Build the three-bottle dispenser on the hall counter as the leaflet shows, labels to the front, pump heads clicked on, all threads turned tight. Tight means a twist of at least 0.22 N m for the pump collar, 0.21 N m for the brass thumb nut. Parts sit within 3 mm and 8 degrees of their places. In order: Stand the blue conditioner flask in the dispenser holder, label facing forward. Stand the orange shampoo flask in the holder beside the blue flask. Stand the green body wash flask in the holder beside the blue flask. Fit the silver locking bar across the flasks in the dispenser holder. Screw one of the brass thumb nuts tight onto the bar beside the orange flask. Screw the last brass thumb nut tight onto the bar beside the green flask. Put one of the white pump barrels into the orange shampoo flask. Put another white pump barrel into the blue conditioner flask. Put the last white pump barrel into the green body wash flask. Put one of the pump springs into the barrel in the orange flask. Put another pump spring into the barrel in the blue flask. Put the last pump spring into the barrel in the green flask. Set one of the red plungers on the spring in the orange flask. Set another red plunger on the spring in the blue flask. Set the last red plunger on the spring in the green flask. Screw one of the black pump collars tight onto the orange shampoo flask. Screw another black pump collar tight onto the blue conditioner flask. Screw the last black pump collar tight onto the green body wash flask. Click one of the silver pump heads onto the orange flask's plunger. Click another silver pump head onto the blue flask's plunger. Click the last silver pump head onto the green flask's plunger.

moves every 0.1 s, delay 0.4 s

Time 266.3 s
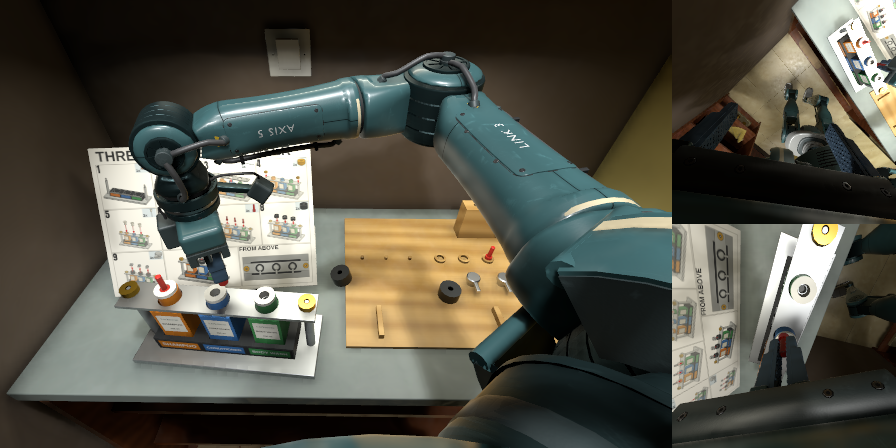C541 R455592324500600500543500410008e529534342 L405505255500600499582501557110e403479185 E465541

R499500500
R497501499
R495501498
R495502497
R496503498
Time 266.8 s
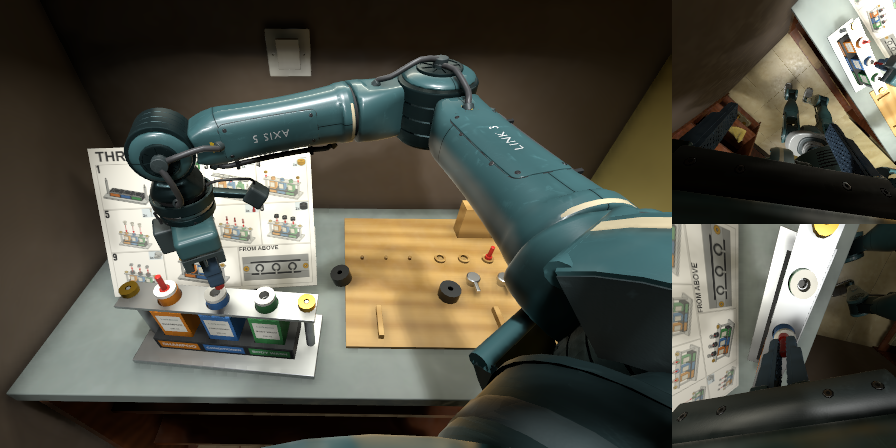C541 R454592324499600500543500410008e528534342 L405505255500600499582501557110e403479185 E465541

R497504499
R498504500
R500504500
R500504500
